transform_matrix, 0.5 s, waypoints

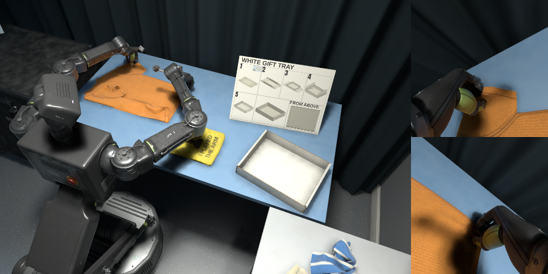R 641 -162 816, 0 0 -100, 100 -5 0, 16, tips 14 30 125, 21 62 126, 4 62 125, -13 62 122, -27 64 109. L 734 173 816, 0 1 -100, -97 -25 -1, 20, tips 15 -29 124, 21 -63 125, 4 -64 125, -12 -62 122, -27 -64 109. Base. Camera -430 -689 1892, 59 22 -78, 36 -93 1
right matrix: 0.052 0.999 -0.002 0.641 0.999 -0.052 -0.003 -0.162 -0.003 -0.002 -1.000 0.816; gripper: 0.016; thumb: 0.014 0.030 0.125; index: 0.021 0.062 0.126; middle: 0.004 0.062 0.125; ring: -0.013 0.062 0.122; little: -0.027 0.064 0.109
left matrix: 0.250 -0.968 0.004 0.734 -0.968 -0.250 0.010 0.173 -0.009 -0.007 -1.000 0.816; gripper: 0.020; thumb: 0.015 -0.029 0.124; index: 0.021 -0.063 0.125; middle: 0.004 -0.064 0.125; ring: -0.012 -0.062 0.122; little: -0.027 -0.064 0.109
base: 0.000 0.000 0.000

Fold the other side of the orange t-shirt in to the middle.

right matrix: 0.053 0.999 -0.003 0.634 0.999 -0.053 -0.005 -0.163 -0.005 -0.003 -1.000 0.812; gripper: 0.000; thumb: 0.015 0.042 0.124; index: 0.021 0.050 0.125; middle: 0.004 0.052 0.125; ring: -0.013 0.052 0.122; little: -0.027 0.054 0.109
left matrix: 0.250 -0.968 -0.004 0.725 -0.968 -0.250 0.011 0.171 -0.012 0.002 -1.000 0.811; gripper: 0.006; thumb: 0.015 -0.034 0.124; index: 0.021 -0.053 0.125; middle: 0.004 -0.056 0.125; ring: -0.012 -0.052 0.122; little: -0.027 -0.056 0.109
